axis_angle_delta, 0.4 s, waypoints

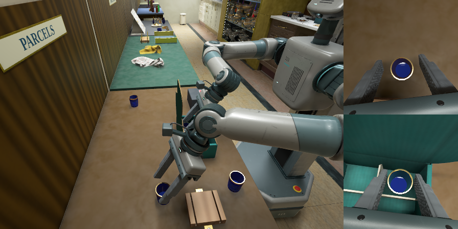R 670 197 836, 57 0 -82, 1 -100 0, 54. L 778 485 854, 49 10 -87, 20 -98 0, 72. Base. Camera 765 779 1338, -5 -80 -60, -100 6 0

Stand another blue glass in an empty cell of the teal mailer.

right position: -1.1 0.0 5.4; rotation: 0.89 -0.45 0.04 0.1
left position: 0.0 0.0 -2.2; rotation: -0.61 -0.79 -0.08 0.1
base: 0.0 0.0 0.0
